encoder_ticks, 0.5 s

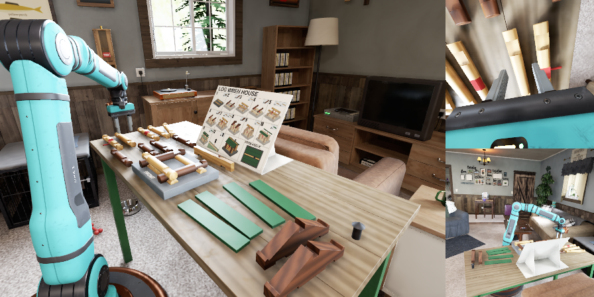R joints -57 7 101 0 73 -35, 415 549 74, 0 -1 -100, -100 -3 0, 47. Camera 77 -614 405, 59 72 -37, 77 -64 -2
1397,2127,3195,2045,2875,1655,47

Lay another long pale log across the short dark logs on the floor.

1380,2170,3167,2047,2856,1671,47
